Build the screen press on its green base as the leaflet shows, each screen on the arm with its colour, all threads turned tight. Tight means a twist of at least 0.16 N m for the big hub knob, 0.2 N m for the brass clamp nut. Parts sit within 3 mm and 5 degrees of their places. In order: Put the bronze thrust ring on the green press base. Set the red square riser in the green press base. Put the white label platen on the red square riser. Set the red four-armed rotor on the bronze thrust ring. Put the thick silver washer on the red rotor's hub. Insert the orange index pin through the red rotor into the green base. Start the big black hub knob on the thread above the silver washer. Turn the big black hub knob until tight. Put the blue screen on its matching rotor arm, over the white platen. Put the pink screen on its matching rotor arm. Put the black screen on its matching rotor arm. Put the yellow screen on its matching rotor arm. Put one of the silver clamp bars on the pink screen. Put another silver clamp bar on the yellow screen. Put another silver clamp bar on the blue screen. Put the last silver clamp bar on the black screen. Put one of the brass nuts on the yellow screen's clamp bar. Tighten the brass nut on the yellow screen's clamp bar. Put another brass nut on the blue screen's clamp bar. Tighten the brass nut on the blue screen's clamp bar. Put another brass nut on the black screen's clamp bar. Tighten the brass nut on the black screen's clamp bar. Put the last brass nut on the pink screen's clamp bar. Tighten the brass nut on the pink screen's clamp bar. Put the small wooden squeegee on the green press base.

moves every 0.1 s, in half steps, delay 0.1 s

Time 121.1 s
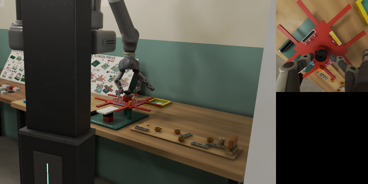C513 R492578607501600500595499532049t500463676i530625657m500535678r470624657e450421588

R500500500500390500500
R500500500500390500500e540490486
R498500501500390500500
R498500501500392500500
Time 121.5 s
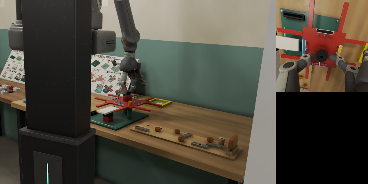C513 R492578607500600500537499593049t500463676i530625657m500535678r470624657e462417585

R500498500498392501500
R499500498498390501500
R498500501500390500500
R500500500500392500500
